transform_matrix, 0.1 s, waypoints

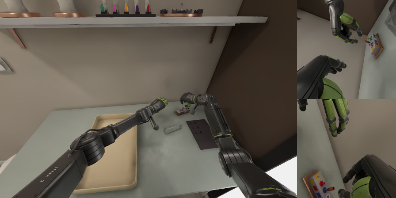R 658 -361 87, 39 -18 -90, 79 57 22, 5, tips 15 32 124, 15 62 126, 7 43 74, -9 40 66, -21 39 60. L 661 -181 76, 66 -23 -71, -23 84 -49, 96, tips 15 12 123, 21 -106 124, 4 -106 125, -13 -107 122, -28 -104 102. Base. Head -8 38. Camera 110 -15 610, 77 -11 -62, -14 -99 0
right matrix: -0.478 0.789 0.386 0.658 0.798 0.574 -0.185 -0.361 -0.367 0.220 -0.904 0.087; gripper: 0.005; thumb: 0.015 0.032 0.124; index: 0.015 0.062 0.126; middle: 0.007 0.043 0.074; ring: -0.009 0.040 0.066; little: -0.021 0.039 0.060
left matrix: -0.713 -0.230 0.662 0.661 -0.488 0.842 -0.232 -0.181 -0.504 -0.488 -0.712 0.076; gripper: 0.096; thumb: 0.015 0.012 0.123; index: 0.021 -0.106 0.124; middle: 0.004 -0.106 0.125; ring: -0.013 -0.107 0.122; little: -0.028 -0.104 0.102
base: 0.000 0.000 0.000
head: -0.145 0.668

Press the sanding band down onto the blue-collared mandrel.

right matrix: -0.367 0.866 0.339 0.659 0.912 0.406 -0.049 -0.361 -0.180 0.291 -0.940 0.091; gripper: 0.006; middle: 0.007 0.043 0.073; ring: -0.010 0.040 0.065; little: -0.021 0.039 0.059
left matrix: -0.715 -0.242 0.656 0.661 -0.492 0.840 -0.227 -0.181 -0.496 -0.485 -0.720 0.076
head: -0.135 0.667
